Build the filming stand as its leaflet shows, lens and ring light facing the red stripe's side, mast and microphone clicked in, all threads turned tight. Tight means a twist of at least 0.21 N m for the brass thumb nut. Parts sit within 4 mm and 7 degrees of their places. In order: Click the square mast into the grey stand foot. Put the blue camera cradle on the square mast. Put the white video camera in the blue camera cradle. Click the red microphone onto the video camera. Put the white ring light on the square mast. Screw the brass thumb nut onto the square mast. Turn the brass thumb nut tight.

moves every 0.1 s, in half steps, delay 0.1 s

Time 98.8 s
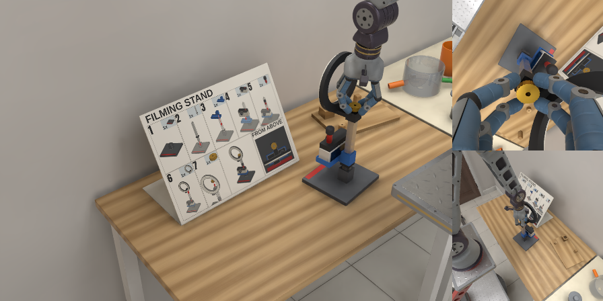C537 R577696552494600506400494506015t519484646i518515646m482516645r482486645e605546519

R500500500507382495500
R500500500507382495500
R500500500507382493500
R500500500507382493500t500499500
R500500500507382493500
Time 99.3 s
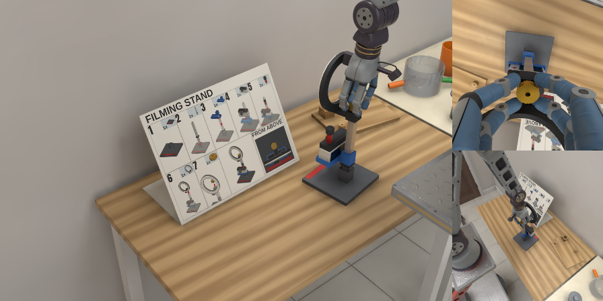C537 R576696552494600506451502413017t518484647i518517647m482516646r482484646e605546519

R500500500507384493500
R500500498505392493500
R500500500503432496500
R500500500502476498500
R500500500
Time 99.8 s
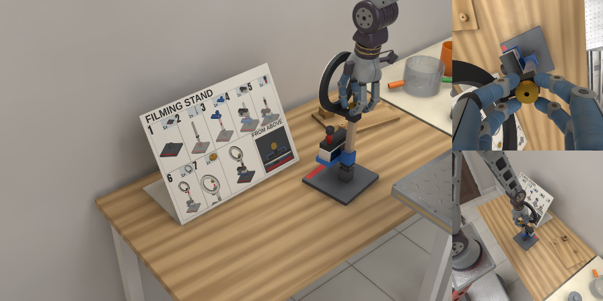C537 R576696552494600505544507410018t518483647i518517647m482516646r482484646e605547519

R500500500500500500500
hold
hold
R500500500500502500500t500502500i500498500m500499500r500501500
Rt500505500i500495500m500495500r500505500
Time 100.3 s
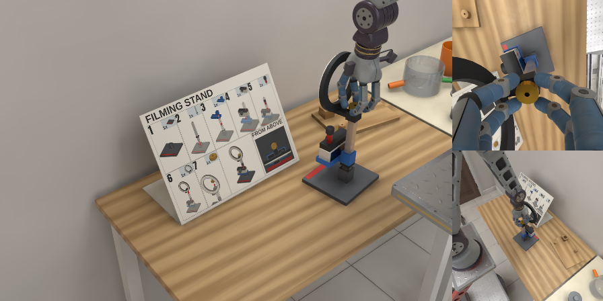C537 R577696552494600506544508411018t518483647i518517647m482516646r482484646e605547519

R498500500500502500500t500505500i500495500
R498500500500504500500t500505500i500495500m500495500r500505500
R500500500500514502500t500503498i500495498m500496498r500504498
R500500500498530502500t500506497i500491496m500492496r500508496
R500500500495566503500m500493497r500507497
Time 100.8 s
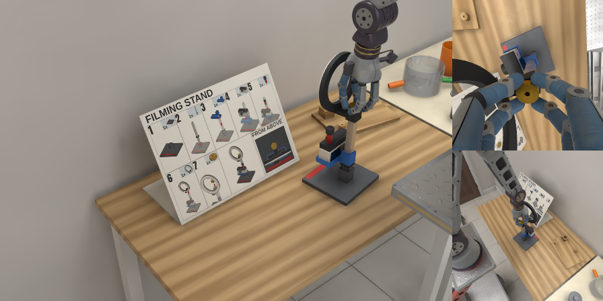C537 R576696552494600506539508408008t518488647i518512647m482512647r482488646e605547519

R500498500495598505500t500506498i500492497m500493497r500507497
R500498500495614507500t500505498i500492496m500493497r500507497
R500498500493618507500t500506498i500491496m500491496r500509496
R500498500493618507500t500507497i500489495m500490495r500510495
R500498500493618507500r500511495
